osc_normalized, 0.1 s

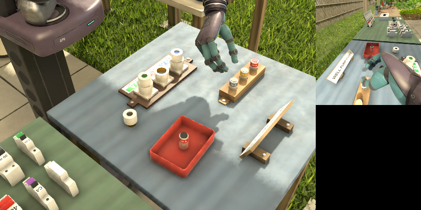R 636 127 116, 64 -8 -77, -12 -99 1, 33, tips 15 23 125, 23 71 125, 7 71 126, -10 41 66, -21 39 59. Camera 937 -513 659, -46 54 -71, 79 62 -5

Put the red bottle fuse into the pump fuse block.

[-0.006, 0.140, -0.012, -0.002, 0.004, -0.034, 0.31, 0.000, 0.000, 0.000, 0.000, 0.000, 0.000, 0.000, 0.000, 0.000, 0.000, 0.000, 0.000, 0.000, 0.000, 0.000]
